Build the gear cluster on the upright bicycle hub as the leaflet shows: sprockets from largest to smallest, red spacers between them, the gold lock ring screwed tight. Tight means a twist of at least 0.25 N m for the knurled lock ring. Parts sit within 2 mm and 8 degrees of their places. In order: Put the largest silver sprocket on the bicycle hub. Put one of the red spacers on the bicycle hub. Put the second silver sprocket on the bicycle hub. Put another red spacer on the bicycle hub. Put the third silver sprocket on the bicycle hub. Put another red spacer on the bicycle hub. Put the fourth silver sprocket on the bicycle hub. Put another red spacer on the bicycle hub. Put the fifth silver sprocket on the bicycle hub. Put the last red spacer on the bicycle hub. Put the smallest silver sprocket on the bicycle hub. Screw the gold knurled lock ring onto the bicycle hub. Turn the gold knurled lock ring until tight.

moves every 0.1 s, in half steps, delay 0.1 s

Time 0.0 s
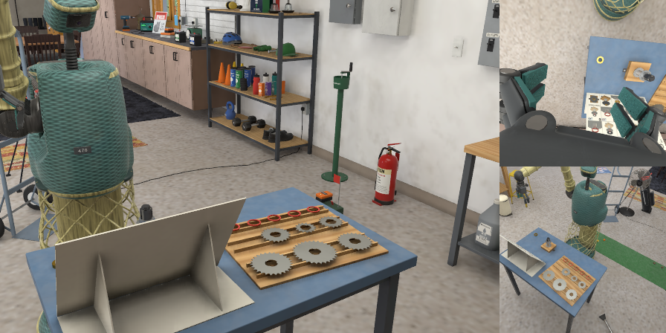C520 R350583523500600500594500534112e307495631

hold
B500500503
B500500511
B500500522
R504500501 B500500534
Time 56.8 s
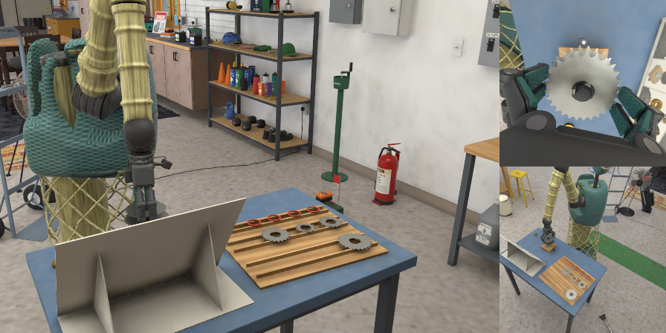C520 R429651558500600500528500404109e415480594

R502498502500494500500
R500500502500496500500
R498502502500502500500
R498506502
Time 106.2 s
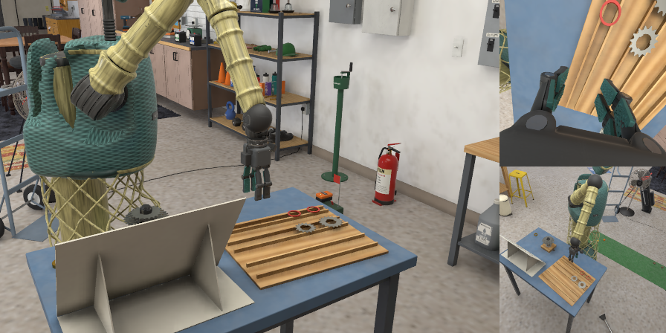C520 R510653595499600500550500413058e463497646

R601552548502508498500
R587552539
R568548528
R546538520
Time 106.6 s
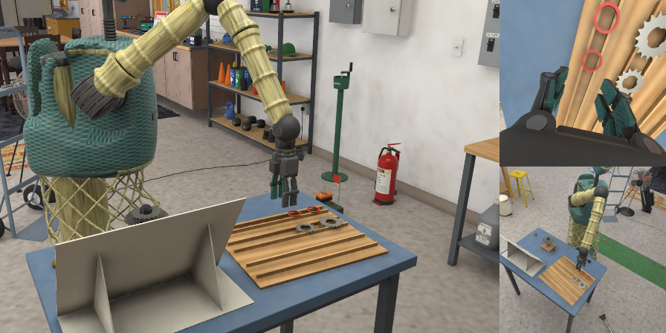C520 R531664605499600500545501411058e476511655

R525526512
R511516504
R502510500
R500506500
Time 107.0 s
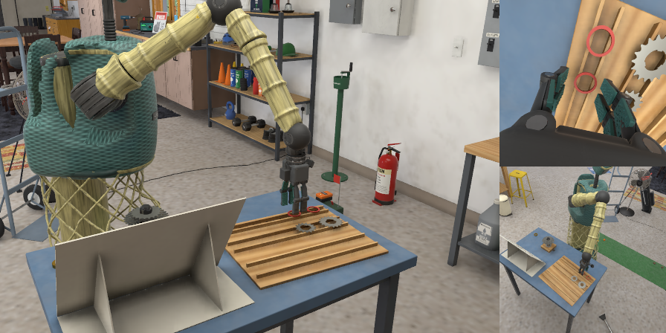C520 R538670609499600500545500410058e481518656

hold
hold
hold
R499506496
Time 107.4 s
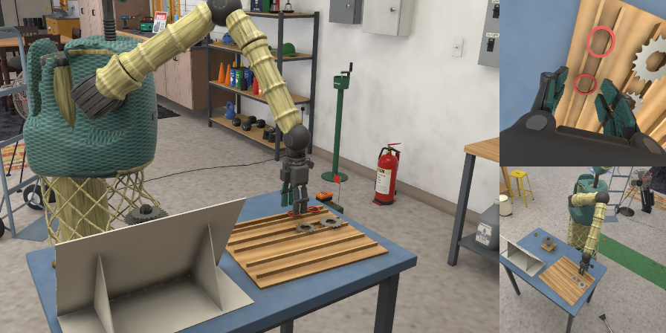C520 R538671609500600500545500410058e481518655

R501512494498502498500
R503514493
R502512498
R500508500
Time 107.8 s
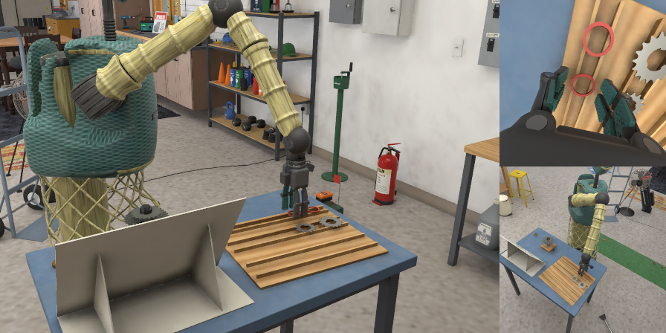C520 R539674607501600499544499410058e482520655

R500504500
hold
hold
hold
R498500500500500500472
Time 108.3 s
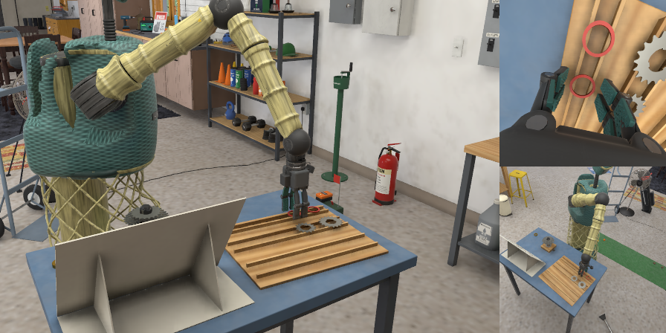C520 R539675607501600499544499410058e483521654

hold
hold
hold
hold
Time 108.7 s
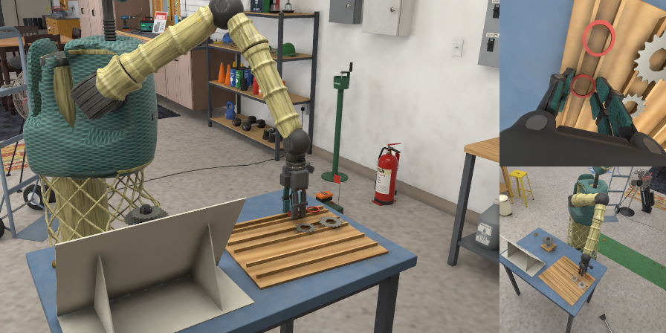C520 R538675607501600499544499410040e483521654

hold
R498478500
R491456498
R469438487e465448496
R447430477
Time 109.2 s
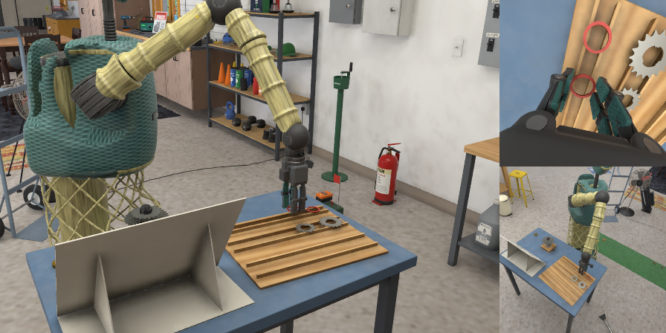C520 R537668607501600499544499410040e480517655

R424432465
R409438458
R400446456
R396452454
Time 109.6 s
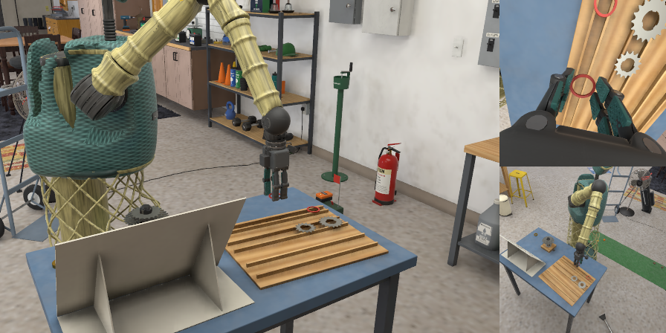C520 R519654599501600499544499410040e468502651

R394458453
R391464451
R389468450
R389472450
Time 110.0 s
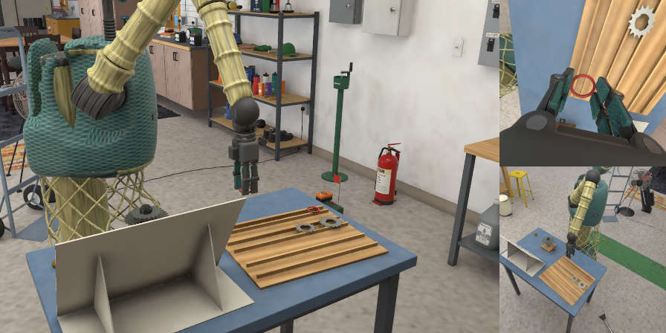C520 R496645588501600500544499410040e454489642

R389474450
R389478450
R387480450e438470453
R387484448e438472453
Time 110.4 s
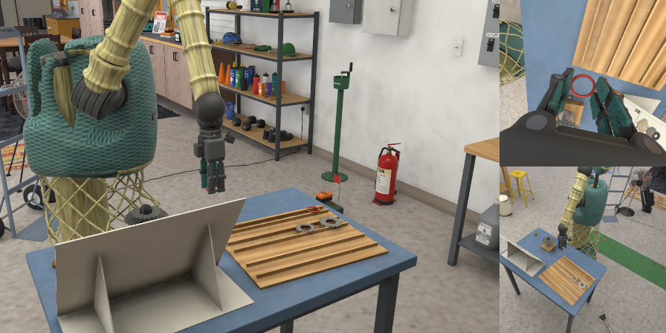C520 R471640577501600500544499410040e440480632

R387488448e441478454
R387492448e441484454
R389498450e444488451
R396504454e452494450
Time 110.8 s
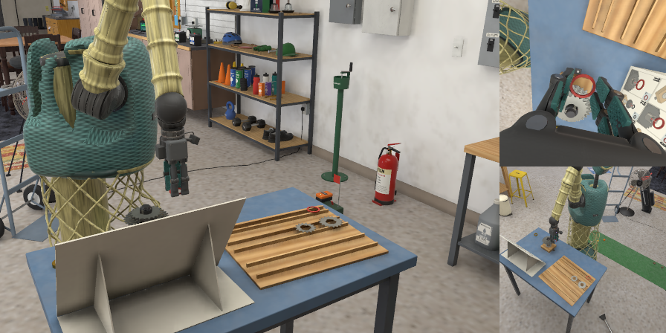C520 R447637566502600500544499410040e424474619

R415512461499500504500e465500452
R436518471e478508457
R462520483e494510469
R484516491e502510479
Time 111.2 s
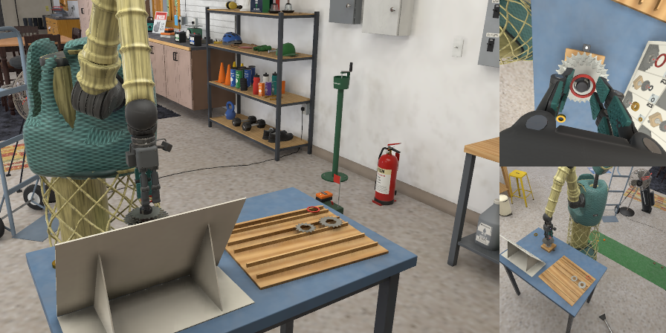C520 R430640558501600500544500410040e414473608

R493510497e506506489
R498506498e503504493
Re502502498
hold
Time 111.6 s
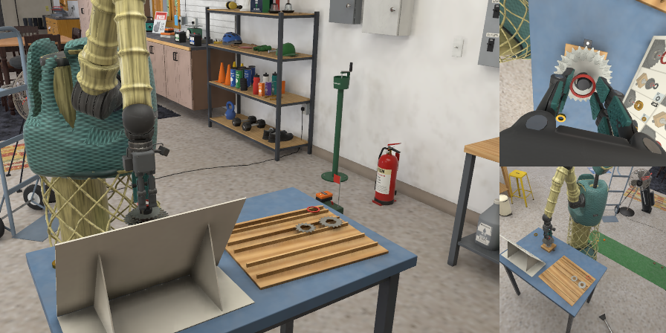C520 R428643558500600500544500410040e414474604

hold
hold
R500502500
R502508500502502500500
R502510500
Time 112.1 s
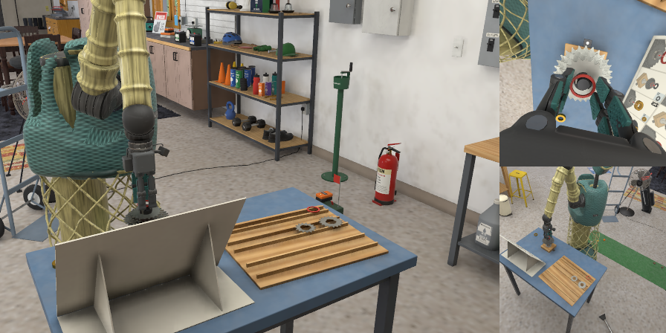C520 R428643557500600500544500410040e414475604

R500510500
R500508500
R502508500
R502506502
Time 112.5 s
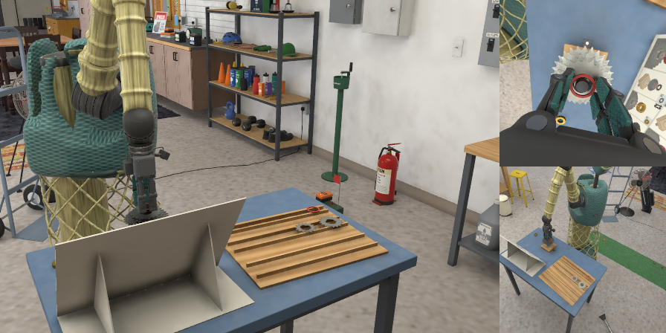C520 R429645557500600501543501410040e415476601

R503504504
R499502506
hold
R496502503
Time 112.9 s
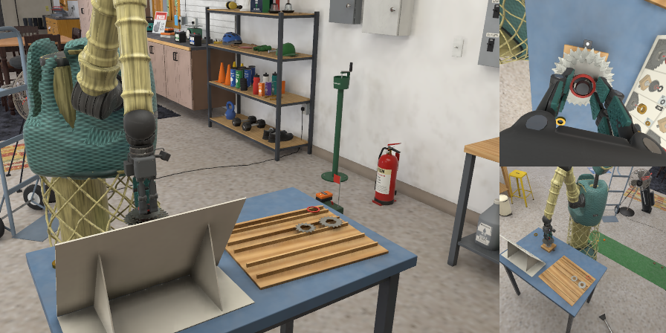C520 R429646558500600500543500410040e416477600

R496502501
R496500499
R498500498500500500500
R502500498
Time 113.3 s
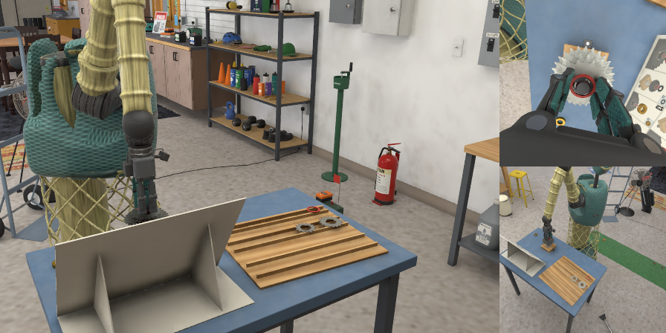C520 R429646557500600501543500410040e415477600

hold
R502502500
R500504502
R500506502
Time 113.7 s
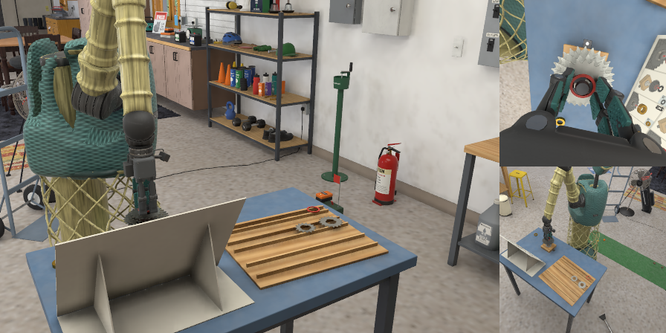C520 R429647557500600500543500410040e415477599

R500506500
R500506500
R500506500
hold
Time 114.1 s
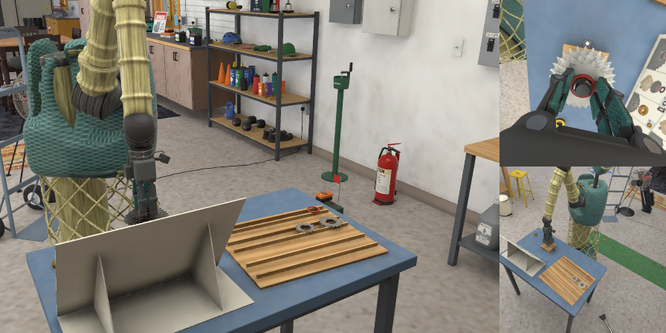C520 R429648557500600500543500410040e416478598

R500502500
hold
hold
R500500500
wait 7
R500500500500500500515
hold
R498502502
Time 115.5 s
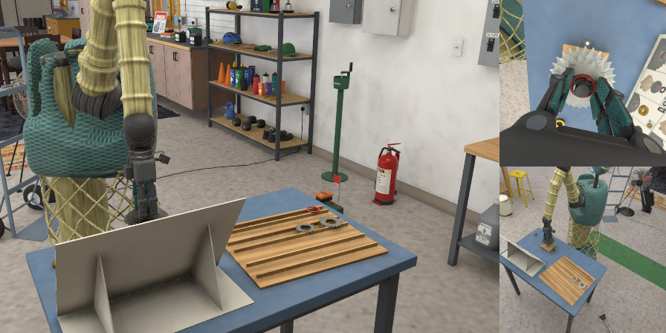C520 R429648557500600500543500410046e416478598

hold
hold
R500498500
R500492500
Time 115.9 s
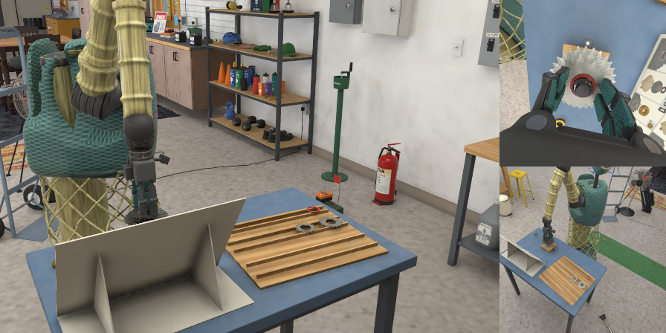C520 R429649557500600500543500410055e416478598

R500474502
R507456505500500500537
R528442511
R556440516
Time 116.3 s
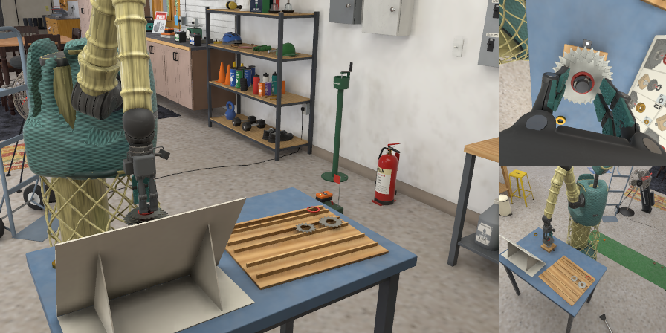C520 R429643557500600500543500410055e415475603

R588456524
R609474528500502500500
R618492531
R620502533500504500500e562522539
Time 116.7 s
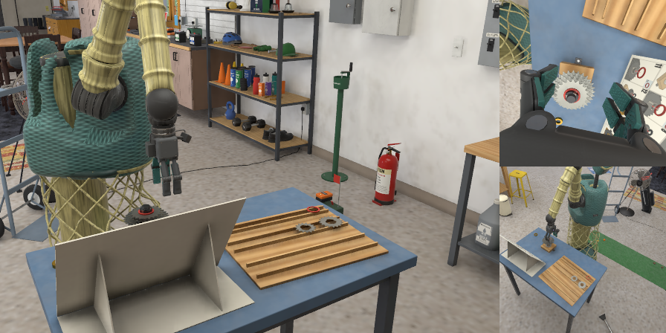C520 R447634562500600500543500410093e423473621

R618508533e561526531
R620512531502504498500e565530531
R620516531
R620520533502504498500
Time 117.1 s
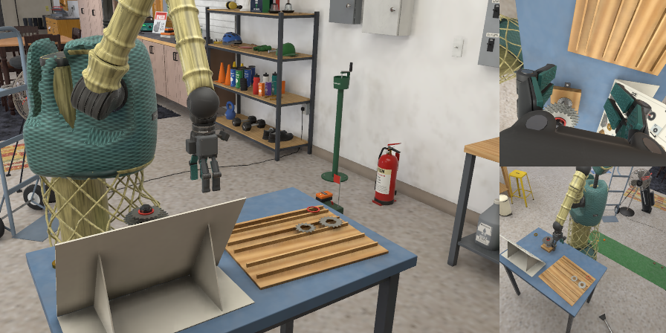C520 R473635569499600500540500408092e439479631

R618522531500504498500
R615526529
R616528531500504498500
R616530531
